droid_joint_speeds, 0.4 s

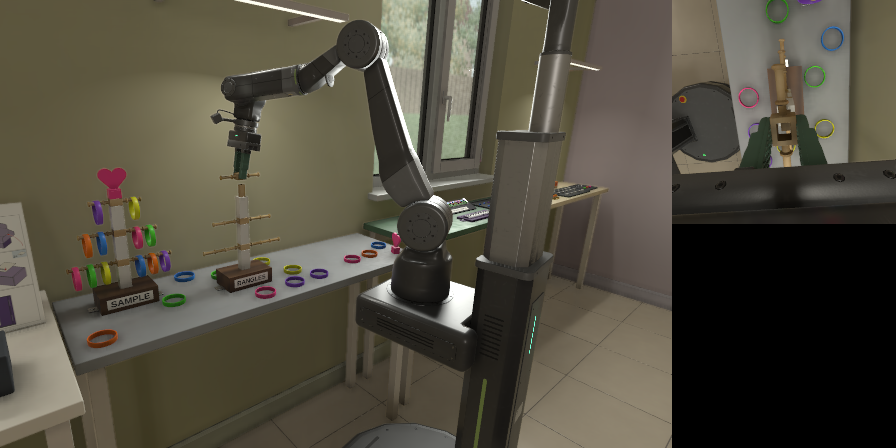R joints -20 31 67 9 78 -63, 582 160 339, 2 17 -99, 99 -14 0, 23. Torso joints 451. Base. Camera -394 853 522, 63 -73 -27, -75 -66 3

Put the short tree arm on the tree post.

[0.01, 0.00, 0.01, 0.00, -0.01, -0.01, 1.00, 0.000, 0.000, 0.000, 0.000]
